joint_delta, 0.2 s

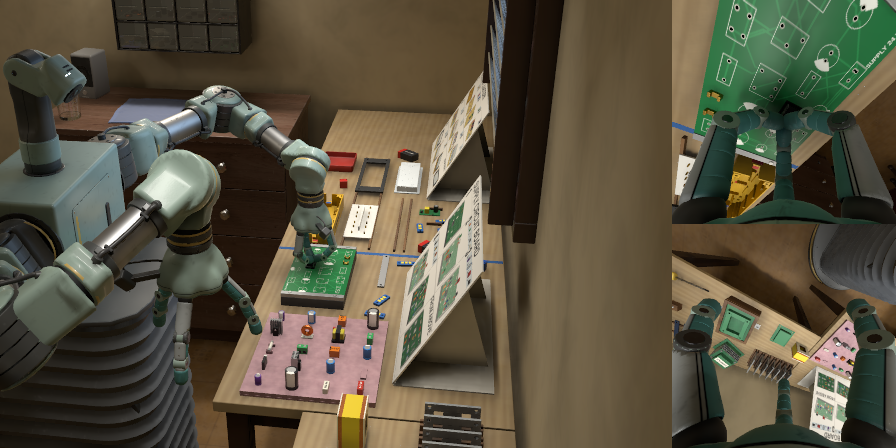R joints 118 60 -85 112 -123 146 89, 385 -319 318, 0 0 -100, 0 100 0, 142, tips 0 -82 147, 71 41 147, -71 41 147. L joints 96 72 -112 108 -119 88 -110, 418 420 28, 1 0 -100, -51 -86 0, 0, tips 0 7 134, 6 -4 133, -7 -4 134. Torso joints 296. Base. Camera 708 -1236 984, -12 88 -46, 99 14 0

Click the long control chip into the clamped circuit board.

R499498499498500500500500 L484496499493500482506500t500493495i492505494m509505493 B500500500
